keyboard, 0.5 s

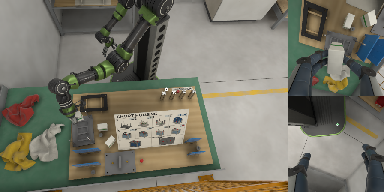R -215 1399 1082, 0 100 0, -76 0 -65, 126, tips 0 -75 146, 12 74 147, -12 74 147. L -314 999 318, 1 100 0, 33 0 -94, 25, tips 0 20 144, 12 -22 146, -12 -22 146. Base. Camera 2075, 6 91 41, 100 -7 0

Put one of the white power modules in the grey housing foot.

L> a8 f97 w6 e4 x15
